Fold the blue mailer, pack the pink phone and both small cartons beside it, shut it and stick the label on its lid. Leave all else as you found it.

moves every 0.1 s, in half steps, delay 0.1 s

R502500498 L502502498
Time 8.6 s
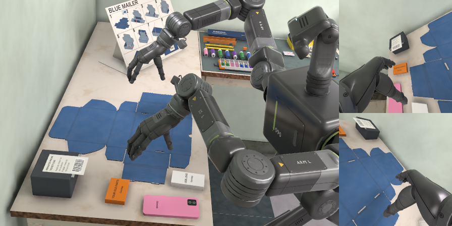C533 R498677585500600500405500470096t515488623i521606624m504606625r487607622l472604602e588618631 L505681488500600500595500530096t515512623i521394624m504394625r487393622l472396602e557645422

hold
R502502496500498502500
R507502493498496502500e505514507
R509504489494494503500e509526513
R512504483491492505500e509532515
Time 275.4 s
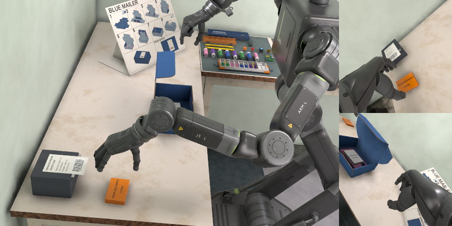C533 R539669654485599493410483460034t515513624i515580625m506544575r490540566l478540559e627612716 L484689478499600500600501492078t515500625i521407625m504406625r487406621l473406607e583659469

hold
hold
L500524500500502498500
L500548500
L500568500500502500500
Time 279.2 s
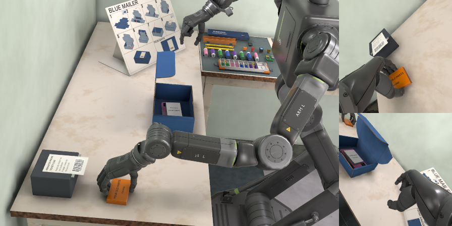C533 R539669654485599493410483460034t515513624i515580625m506544575r490540566l478540559e627612716 L484710478500600500599500489052t516490624i521423625m504423625r488423622l473426609e585665473

hold
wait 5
L500474500
L500446500
L500422500
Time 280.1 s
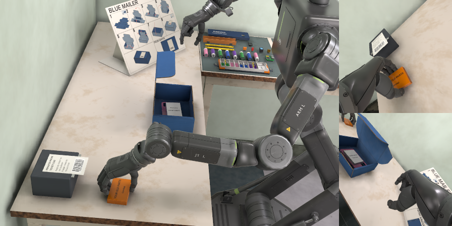C533 R539669654485599493410483460034t515513624i515580625m506544575r490540566l478540559e627612716 L484708478500600500599500489052t516490624i521424625m504424625r488424622l472427609e585665472

L499414506500498498500
L497412526501494494500
L497420550499490490500
L501434572499488486500
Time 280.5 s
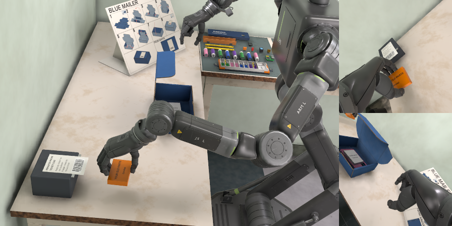C533 R539669654485599493410483460034t515513624i515580625m506544575r490540566l478540559e627612716 L484690480501600500600499492052t516490624i521424625m504424625r488424622l472427609e582660470

L510452583500488484500
L536468580498494484500
L565478571497504486500e502502500
L585490559499512488500e524508484
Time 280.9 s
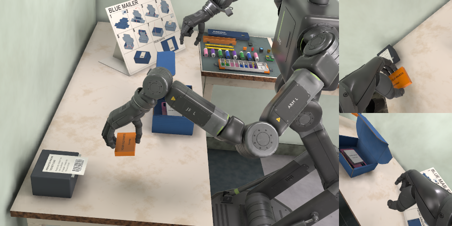C533 R538669654485599493410483460034t515513624i515580625m506544575r490540566l478540559e627612716 L487678496512599499599488499052t516490624i521424625m504424625r488424622l472427609e574658475

L596500548499516488500
L599504540499518490500
L601504538499520490500
L601506536499520490500
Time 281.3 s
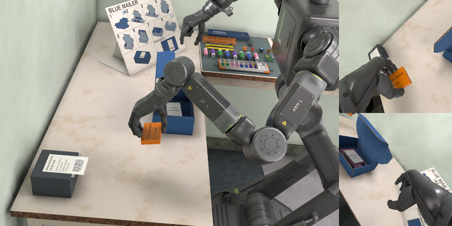C533 R539669654485599493410483460034t515513624i515580625m506544575r490540566l478540559e627612716 L507677508519598496598480489051t516490624i521424625m504424625r488424622l472427609e581660471

L601506536499520490500e537498472
L601506536499520490500e534482461
L601506538499520490500e530468457
L598506546499518492500e523480472
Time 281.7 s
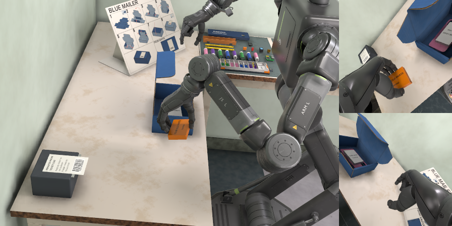C533 R539669654485599493410483460034t515513624i515580625m506544575r490540566l478540559e627612716 L528677515524597491594474476051t516490624i521424625m504424625r488424622l472427609e589660465

L589506555500516496500e509488487
L571510573502510502500e489504507
L547510589503502510500e468522535
L516508598506494517500e450526553
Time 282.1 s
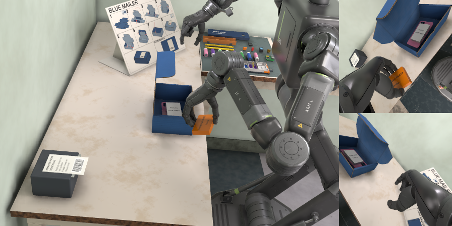C533 R539669654485599493410483460034t515513624i515580625m506544575r490540566l478540559e627612716 L547678527525596488590473467051t515490624i521424625m504424625r488424622l472427609e591657462

L490508600508486523500e445532569
L472508600507482527500t499489500m500503500r500502500e447540585
L464508599507480527500e454542596
L460510595507480529500e460536595
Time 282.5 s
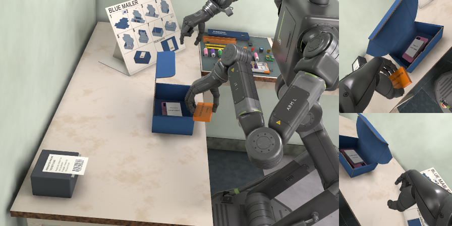C533 R539669654485599493410483460034t515513624i515580625m506544575r490540566l478540559e627612716 L546680549510599494596489474052t515490624i521424625m504424625r488424622l472427609e580664477

L460510595507480529500e467530593
L462510595507480529500e472524596
L460512595507480527500e479518592
L460524578506482519500e486516577
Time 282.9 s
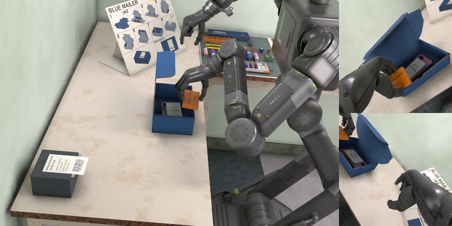C533 R539669654485599493410483460034t515513624i515580625m506544575r490540566l478540559e627612716 L536682570490599498599510489052t515491625i521424625m504424625r488424622l472427609e572671497

L460536558503488506500e494512556
L463556530503494488500e503510528
L467566509502498476500e507506509
L476566498500498476500e508506501
